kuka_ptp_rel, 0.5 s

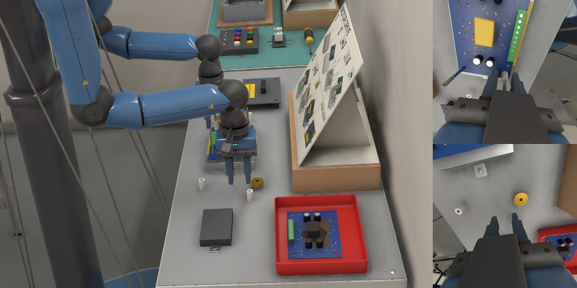R joints -20 -4 93 0 -89 -72, 390 -101 49, 0 0 -100, 100 4 0, 31. L joints -8 -20 108 0 -88 -79, 304 183 54, 0 0 -100, -100 -4 0, 31. Torso joints 816. Base. Camera 568 -1592 987, -13 86 -49, 99 10 -9

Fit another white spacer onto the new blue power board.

R: PTP_REL {A1 4.61, A2 2.87, A3 -7.22, A4 -0.02, A5 4.36, A6 -4.62}
L: PTP_REL {A1 0.02, A2 -0.05, A3 0.05, A4 0.01, A5 0.02, A6 -0.02}
